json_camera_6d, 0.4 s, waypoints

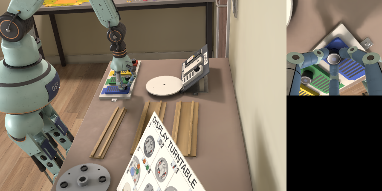R -85 -46 1528, 9 84 53, -98 16 -9, 22, tips 0 -19 146, 16 9 145, -17 9 146. Base. Camera 803, -10 -84 -53
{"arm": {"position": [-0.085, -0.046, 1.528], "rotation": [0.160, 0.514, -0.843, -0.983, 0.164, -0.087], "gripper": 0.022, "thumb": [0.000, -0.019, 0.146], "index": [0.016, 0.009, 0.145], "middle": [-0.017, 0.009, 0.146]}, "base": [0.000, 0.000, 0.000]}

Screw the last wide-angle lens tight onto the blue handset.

{"arm": {"position": [-0.085, -0.046, 1.528], "rotation": [0.209, 0.505, -0.838, -0.973, 0.189, -0.128], "gripper": 0.008, "thumb": [0.000, -0.018, 0.145], "index": [0.015, 0.008, 0.145], "middle": [-0.016, 0.008, 0.145]}, "base": [0.000, 0.000, 0.000]}
